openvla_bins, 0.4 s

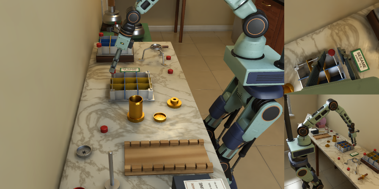R -145 -145 1394, -37 78 51, 8 -52 85, 50. Base. Camera 704, 1 -85 -53

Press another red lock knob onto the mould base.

161 91 139 128 128 128 92 128 128 128
